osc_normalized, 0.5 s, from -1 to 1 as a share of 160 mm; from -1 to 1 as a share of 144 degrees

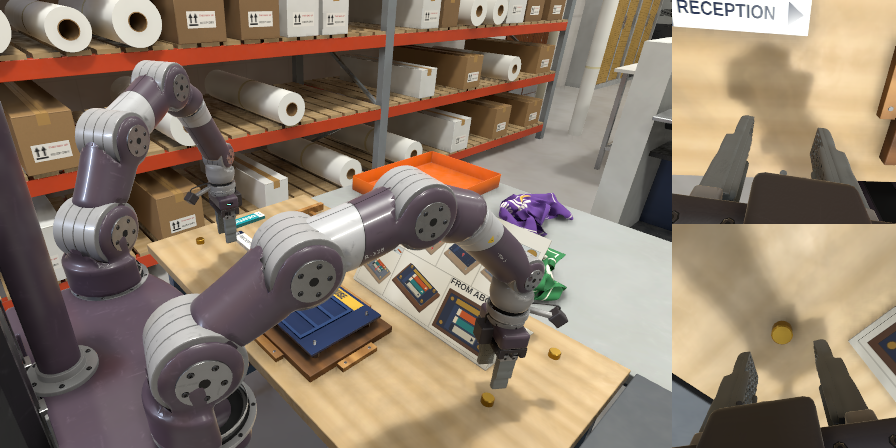R 557 -318 84, 0 0 -100, 56 83 0, 50. L 410 417 103, 1 -1 -100, -14 -99 0, 50. Base. Camera -77 -593 714, 58 67 -47, 76 -65 2

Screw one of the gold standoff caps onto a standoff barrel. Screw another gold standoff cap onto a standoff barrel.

[0.000, 0.000, 0.000, 0.000, 0.000, 0.000, -0.07, -0.027, 0.562, 0.002, -0.003, -0.002, 0.146, -0.07, 0.000, 0.000, 0.000]
